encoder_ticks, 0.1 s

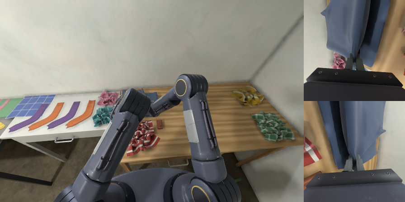R joints -16 63 -3 95 -125 28 39, 622 -63 868, 65 0 -76, 76 -1 65, 10. L joints -41 76 -54 100 -37 -24 -21, 623 141 868, 65 0 -76, -76 0 -65, 9. Torso joints 586. Base. Head -6 49. Camera 68 -8 1598, 65 -6 -76, -10 -100 0
1871,2767,2019,3135,623,2371,2487,10,1582,2918,1438,3181,1623,1780,1807,9,586,0,0,2048,1984,2603

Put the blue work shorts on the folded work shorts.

1884,2778,2031,3145,592,2385,2509,6,1575,2941,1433,3194,1649,1761,1800,4,586,0,0,2048,1984,2603
